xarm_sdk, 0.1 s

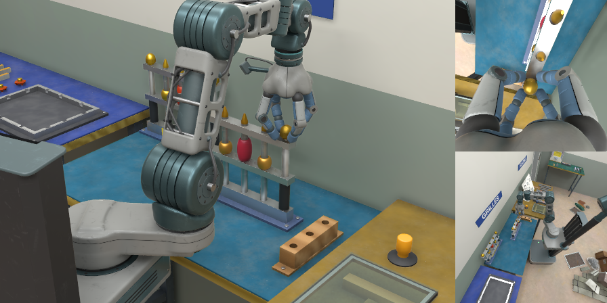R 496 -201 1037, 0 0 -100, 76 -65 0, 35, tips 0 -27 157, 27 0 157, 0 27 157, -26 0 157. Base. Camera -829 -721 1709, 80 40 -45, 45 -90 -1
arm.set_servo_cartesian([495.8, -200.8, 1036.9, 179.8, 0.1, 49.3])
arm.set_gripper_position(187)
arm.move_thumb(0.0, -27.0, 157.0)
arm.move_index(26.9, 0.0, 157.4)
arm.move_middle(0.0, 27.3, 157.3)
arm.move_ring(-26.4, 0.0, 156.9)
base.move(0.0, 0.0, 0.0)

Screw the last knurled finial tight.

arm.set_servo_cartesian([495.6, -201.1, 1036.8, 179.8, 0.1, 77.1])
arm.set_gripper_position(188)
arm.move_thumb(0.0, -27.2, 156.9)
arm.move_middle(0.0, 26.8, 157.3)
arm.move_ring(-25.9, 0.0, 156.9)
base.move(0.1, 0.0, 0.0)
